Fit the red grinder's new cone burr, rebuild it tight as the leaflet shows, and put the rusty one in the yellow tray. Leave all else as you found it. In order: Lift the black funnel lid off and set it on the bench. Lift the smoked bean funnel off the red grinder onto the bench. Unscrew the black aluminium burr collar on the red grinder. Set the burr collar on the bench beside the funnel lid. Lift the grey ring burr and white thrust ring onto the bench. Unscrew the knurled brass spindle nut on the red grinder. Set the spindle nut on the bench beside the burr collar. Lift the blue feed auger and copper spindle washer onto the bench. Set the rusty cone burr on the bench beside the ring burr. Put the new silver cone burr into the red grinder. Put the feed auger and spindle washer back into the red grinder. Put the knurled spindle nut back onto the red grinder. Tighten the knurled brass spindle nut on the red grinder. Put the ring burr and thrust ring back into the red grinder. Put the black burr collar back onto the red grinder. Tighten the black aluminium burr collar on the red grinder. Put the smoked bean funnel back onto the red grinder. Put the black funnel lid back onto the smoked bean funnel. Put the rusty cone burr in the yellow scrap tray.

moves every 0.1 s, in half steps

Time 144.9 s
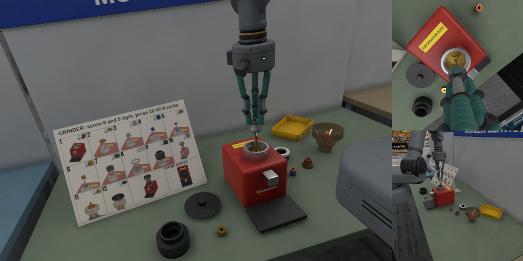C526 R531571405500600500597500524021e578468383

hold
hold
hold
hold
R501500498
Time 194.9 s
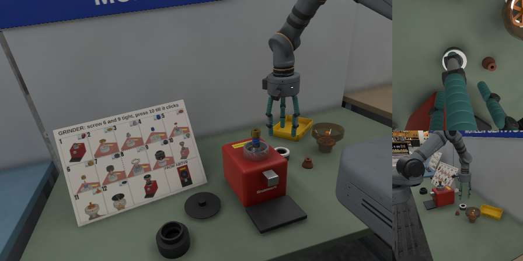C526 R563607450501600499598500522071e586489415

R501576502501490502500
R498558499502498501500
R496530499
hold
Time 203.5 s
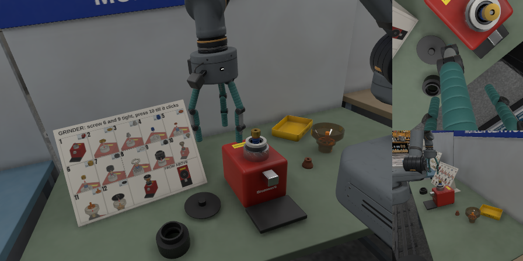C526 R504570386501600500597499524097e558471377

R409514440
R411518441
R413526442
R416536445501500502500
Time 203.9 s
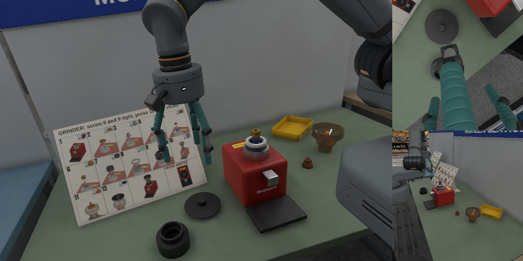C526 R485575373501600500597499524097e541477371

R423552449
R434568456
R447584468
R459594476e451568488
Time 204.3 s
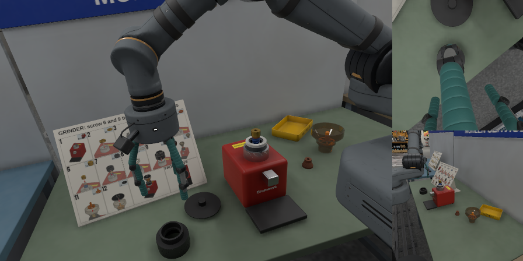C526 R472591364502600500597498524097e525489365

R475598485e464568494
R490598493e476558497
R496584499
R498562501
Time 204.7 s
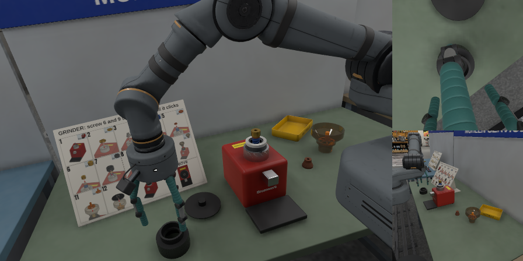C526 R469609362501600500597499524097e518502364

R499534502
hold
hold
hold
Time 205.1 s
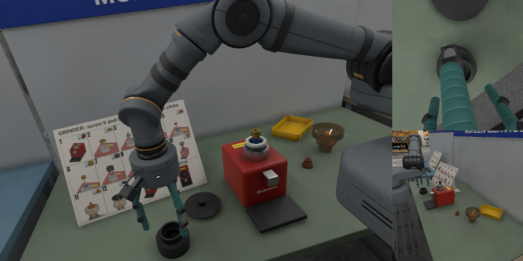C526 R469613363500600500597500524097e517505364

R500522500
R500544500
R500558500
R500560500
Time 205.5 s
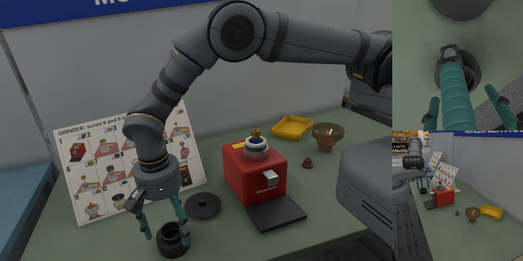C526 R469623363501600500597499524097e515510364

R501550498
R500534500
R500516500
R500506500
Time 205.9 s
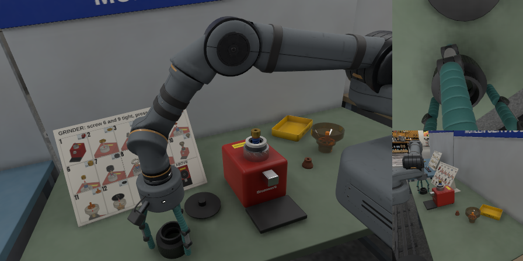C526 R469629362500600500597499524097e513516364

hold
R500500500499500502476
hold
hold
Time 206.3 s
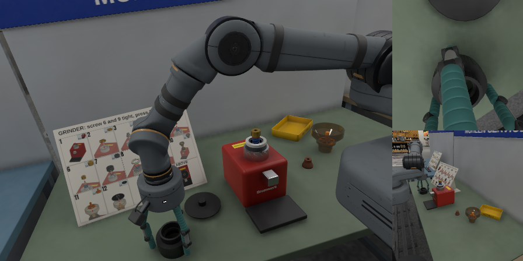C526 R469630362499600500597501524092e513516364

hold
hold
R500500500
hold
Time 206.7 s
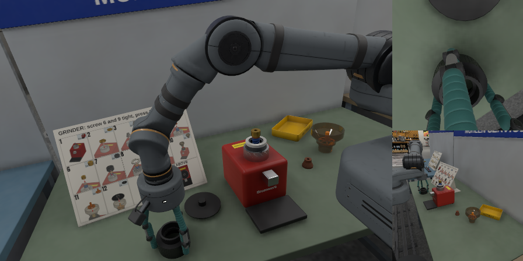C526 R469629362499600500597501524082e513516364

hold
hold
hold
R500472500
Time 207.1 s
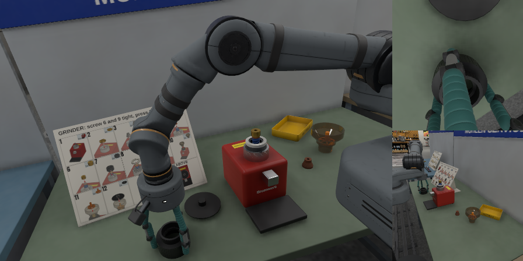C526 R469629362500600500597500524082e513516364

R500440500
R500412500
R502394501501496498500
R503388503501476498500
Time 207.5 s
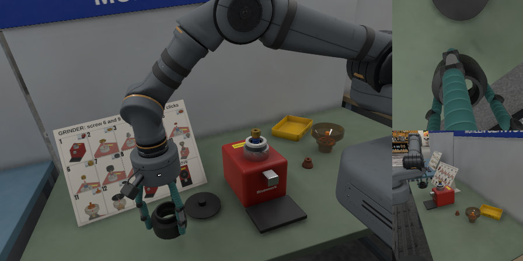C526 R469612362499600500597501525082e518503364

R507388506501450498500
R518390511501422498500
R528392518501402498500
R542400529501392496500
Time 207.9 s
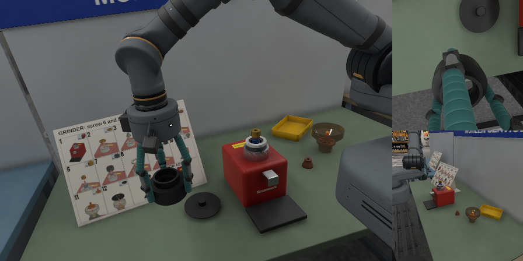C526 R474586365499600500563501578082e527488365

R555410539501388496500
R568426547499388496500
R579440552499388496500
R588456556501388496500
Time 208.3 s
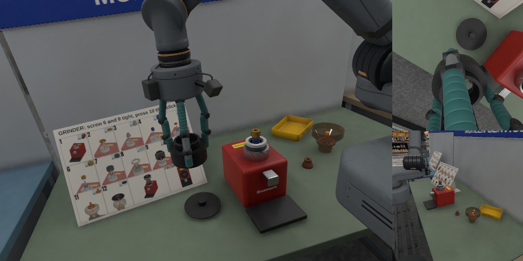C526 R489571376499600500483500599082e542476371

R591468560501388498500
R592478562501390498500
R594484564501390496500
R594488563501390496500
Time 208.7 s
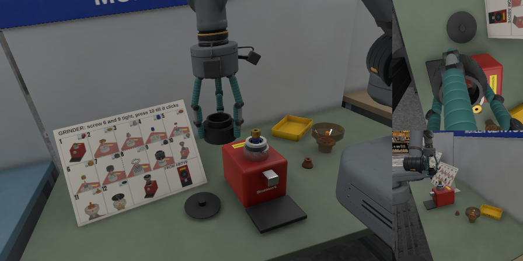C526 R509566390499600500415499553082e560469376

R595490561501390496500
R591490560501394496500
R585494558501398498500
R566516546501408498500
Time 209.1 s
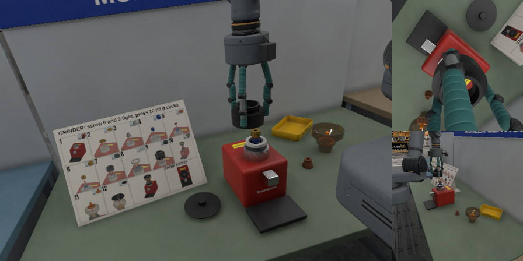C526 R527565402499600500403499478082e575466380

R544544529501422498500
R519570514501450498500
R503584503501476498500
R500572500
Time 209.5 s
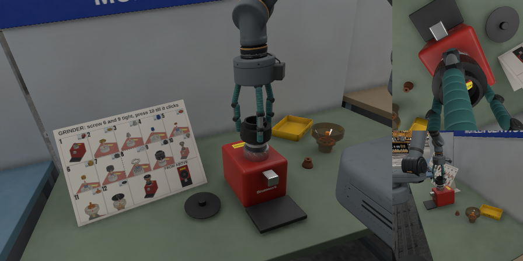C526 R531579405500600500414500448082e573469385

R501548498e485522510
R501520498
R502504499499500502500
hold
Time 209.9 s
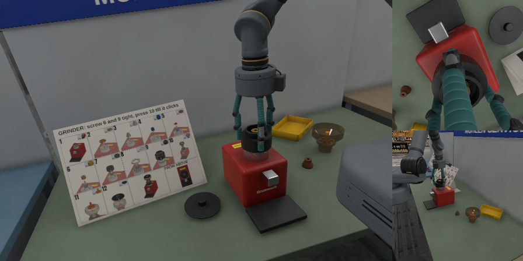C526 R531586405500600500415500448082e571472386

hold
R500500500
R500502500
R498504501
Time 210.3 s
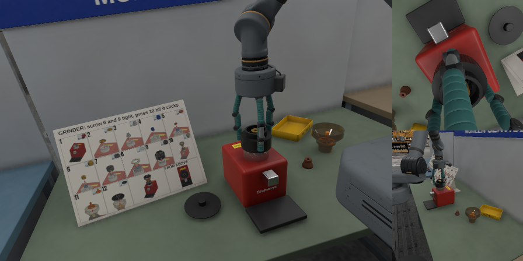C526 R531586405500600500415500448082e571472386

R498506501
R500508500
R502506499
hold
hold
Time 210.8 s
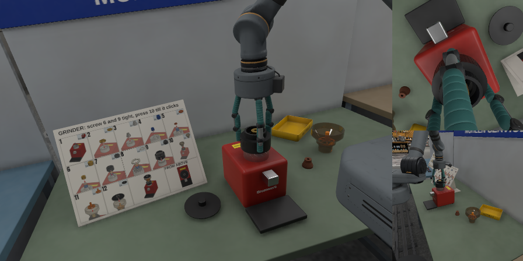C526 R531587405500600500415500448082e570473387

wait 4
R501506498
R501504498
R502504501
hold
hold
R504504501
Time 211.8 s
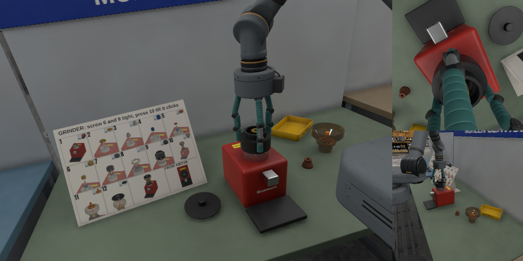C526 R531587405500600499415500448082e570473387

hold
R504506499
R505504497
hold
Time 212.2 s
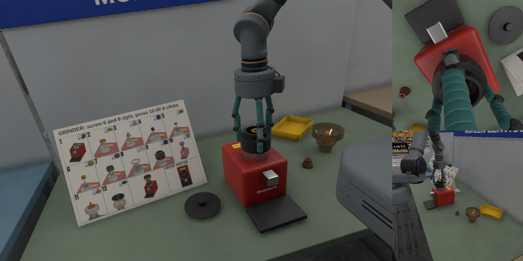C526 R531587405500600500415500448082e570473387

R501504496
R502502501
hold
R502504501
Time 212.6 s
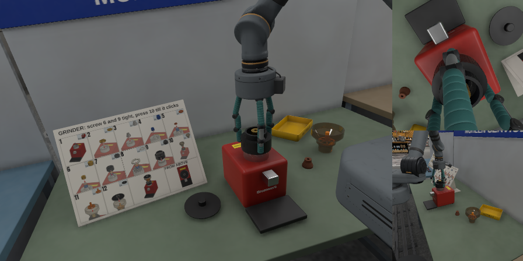C526 R531587405500600500415500448082e570473387

R502506501
hold
hold
R500506500502500501500
hold
R500506500501500502500
hold
R499504502
hold
hold
hold
R500504500
hold
R498504501
hold
R499504504
hold
R501504502
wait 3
R504504499
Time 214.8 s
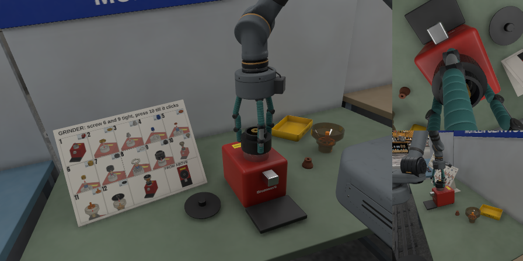C526 R531587405500600500415500448082e570473387

R502504499
R501504498
hold
R499504498
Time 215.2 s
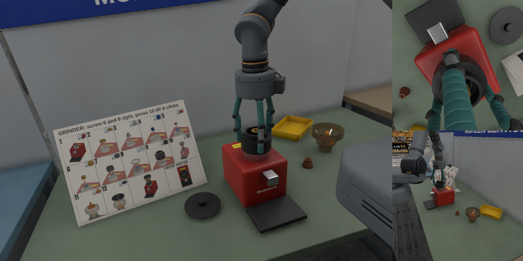C526 R531587405500600500415500448082e570473387

hold
R497504497
R496504499
R494504500
hold
R495502503
R494504505501500502500
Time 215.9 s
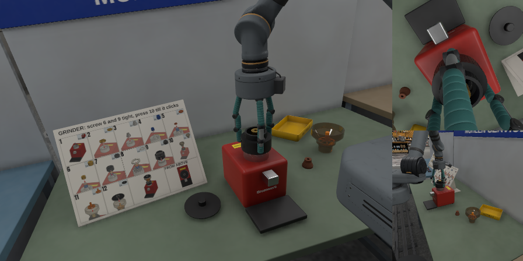C526 R531587405500600500415500448082e570473387

hold
R494504507
R496502507
R498504508
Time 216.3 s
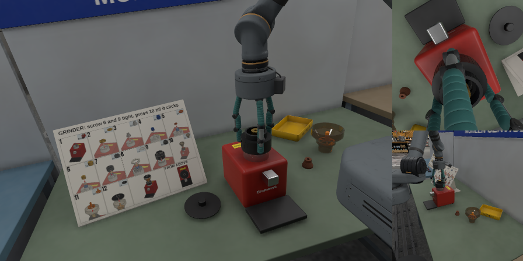C526 R531587405500600500415500448082e570473387

R499504510
R500504508
R502504509
R504504507
hold
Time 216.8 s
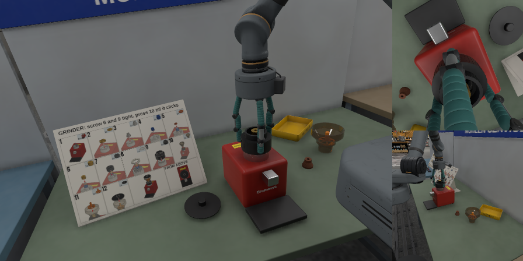C526 R531587405500600500415500448082e570473387

R507504506
R507504504
R508504502
hold
R506504500
R507504498
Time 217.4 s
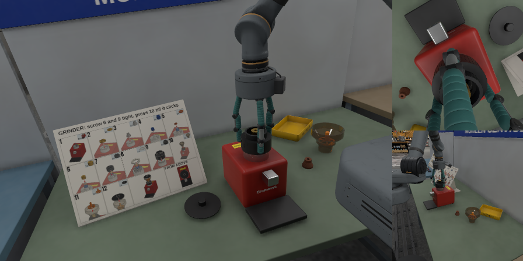C526 R531587405500600500415500448082e571473387

hold
R506504495
R504506495
R502504494
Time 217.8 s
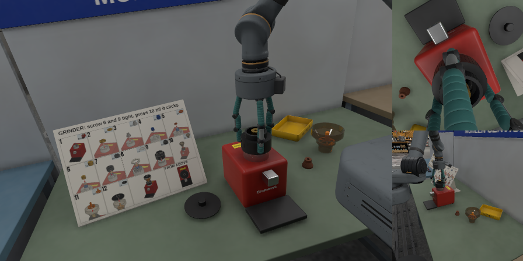C526 R531587405499600500415499448082e571473386

hold
R500504494
R497504495
hold
R495504496
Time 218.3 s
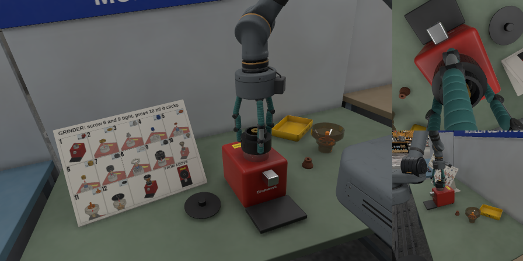C526 R531587405499600500415500448082e570473386

R494504498
hold
R492504500
R493504502
R493504504
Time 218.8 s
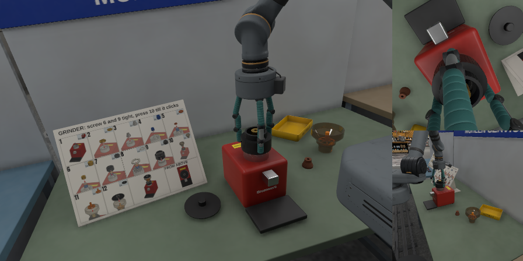C526 R531587405499600500415500448082e570473387

R494502505
R494504507
R496504507
R497504510
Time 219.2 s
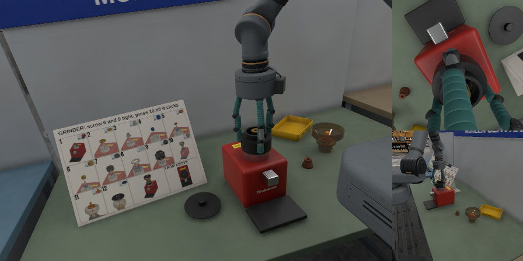C526 R531587405499600500415499448082e570473387

hold
R500504508
R502504509
R504504509
R504504507
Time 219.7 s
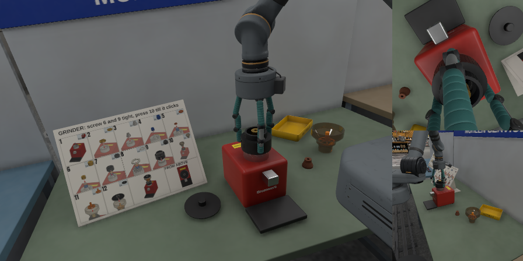C526 R531587405499600500415499448082e570473387

R505504506
hold
R507504504
R505504504
hold
R504504501
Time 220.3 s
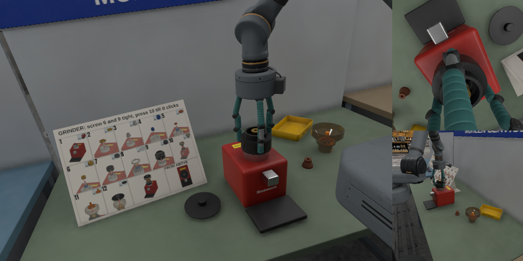C526 R531587405499600500415499448082e571473387

R503504503
R505504504
hold
R503506503501502502500
R503504503501504502500
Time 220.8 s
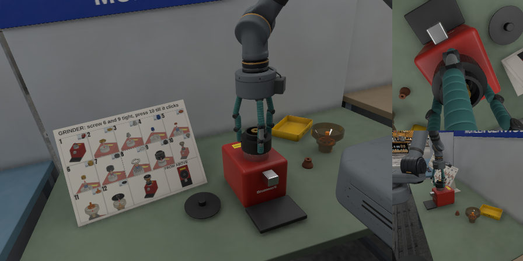C526 R531587405499600500414499448082e571473387

R505504504
R505504504501498502500
R503504503502494501500
hold
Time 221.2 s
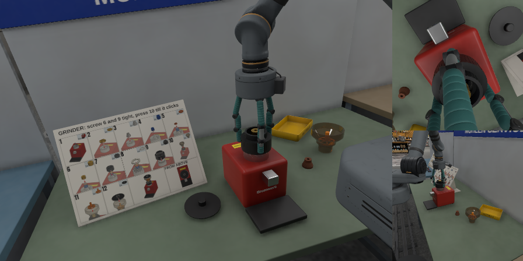C526 R531587405499600500415499447082e571473387

R505504504501502502500
R505506504501506502500
hold
R503504503502500501500
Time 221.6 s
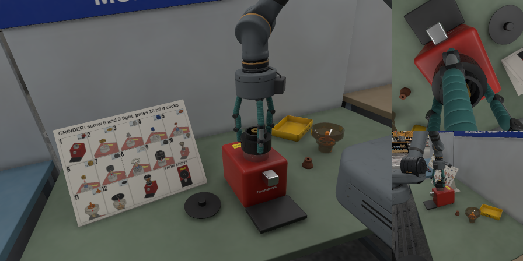C526 R531587405499600500414499449082e571473387

R505504504502494501500
R506504502
R504504501502500501500
R503504503502506501500
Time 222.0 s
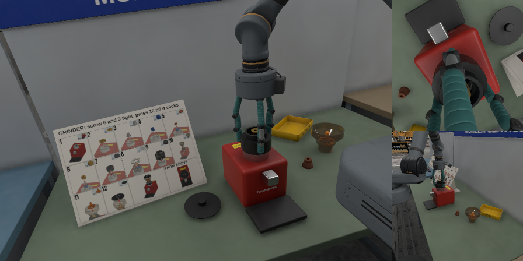C526 R531587405499600500415499448082e571473387

R504504501502506501500
R504506501502502501500
R503504503502494501500
R501504502
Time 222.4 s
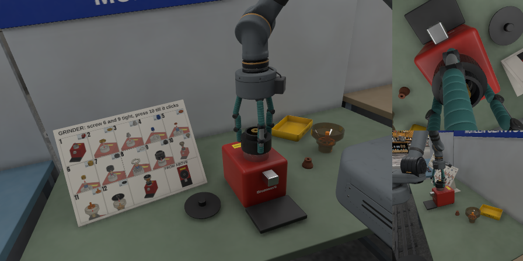C526 R531587405499600500415499447082e571473387

hold
R501504502502504501500
R503504505502506501500
hold
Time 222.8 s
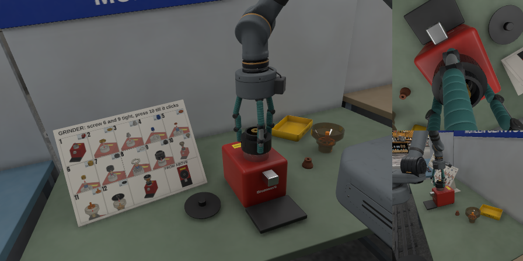C526 R531587405499600500414499449082e571473387

R501506504502496501500
R503504505502492501500
R505504506502496501500
R505504506502504501500
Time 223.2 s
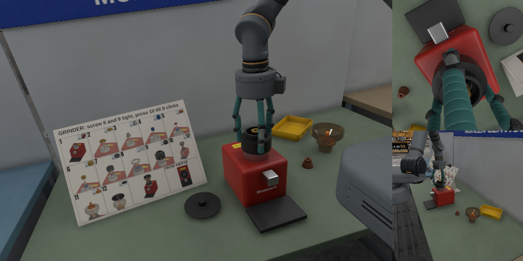C526 R531587405499600500415499447082e571473387

R503506505502508501500
R505504504
R505504504502498501500
R504506501502492501500
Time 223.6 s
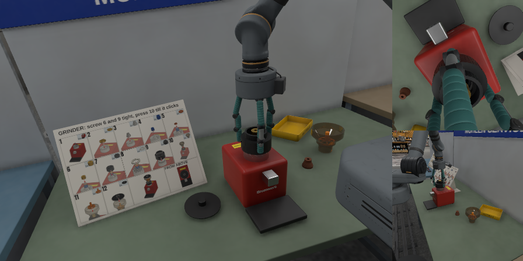C526 R531587405499600500415499448082e571472387

hold
R504504501502502501500
R502504501502508501500
hold
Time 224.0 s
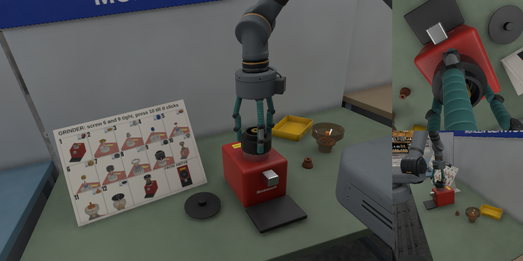C526 R531587405499600500414499449082e571472387

R499504502502498501500
R499504502502492501500
hold
R497504503502500501500
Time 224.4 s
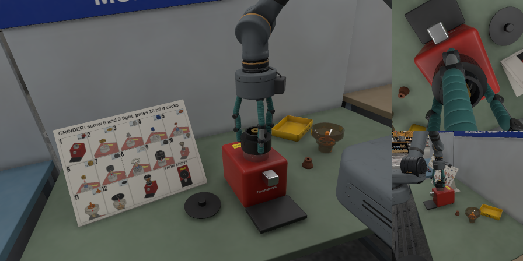C526 R531587405499600500415499447082e570473387

R498504506502506501500
R498504506502506501500
hold
R498504508502494501500
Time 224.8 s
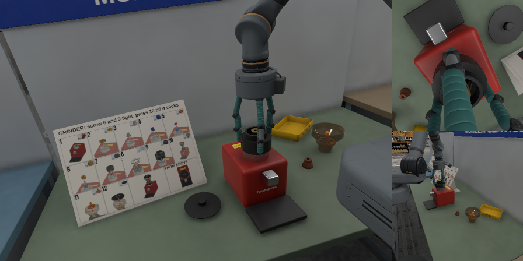C526 R531587405499600500414499449082e570473387

R500506508502492501500
R500504508
R502504509502504501500
R502504509502508501500
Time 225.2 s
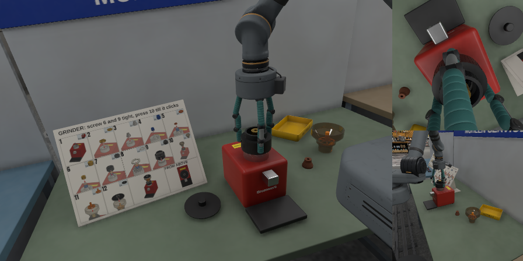C526 R531587405499600500414499448082e570473387

R504504509
R504504507502498501500
R505506506502492501500
hold
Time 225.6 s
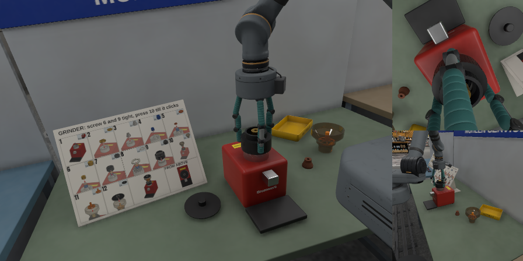C526 R531587405499600500415499447082e571472387

R507504506502502501500
R505504504502508501500
R506504502
R506506502502498501500
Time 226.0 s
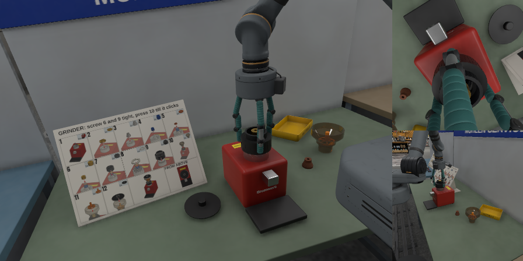C526 R531587405499600500414499449082e571472387

R504506501502492501500
R502504499
R502504499502502501500
R502504499502506501500
